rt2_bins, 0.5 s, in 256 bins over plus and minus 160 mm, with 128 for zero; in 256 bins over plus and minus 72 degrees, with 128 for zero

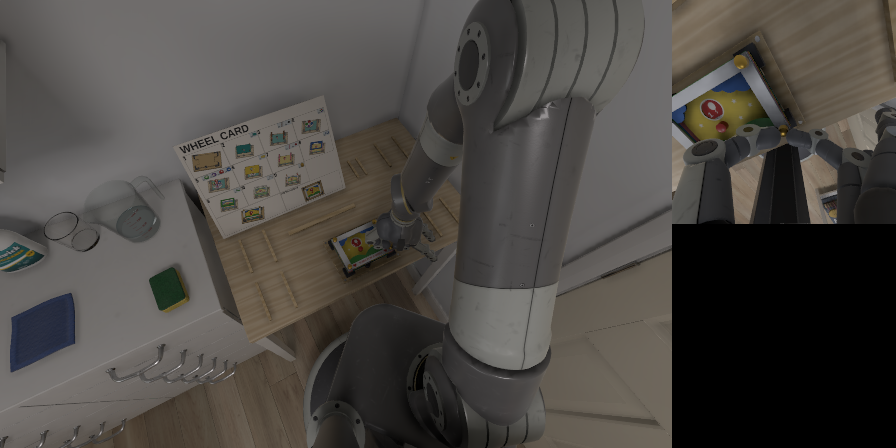R 387 154 52, 0 0 -100, 29 -96 0, 6, tips 0 -16 158, 30 116 164, 0 13 160, -30 116 164. Base. Head 20 62. Camera 0 179 860, 44 16 -88, 35 -94 0

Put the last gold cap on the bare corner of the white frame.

0 128 128 128 128 128 128 232 128 125 129 128 130 127 128 134 128 128 130 127 128 128 128 128 128
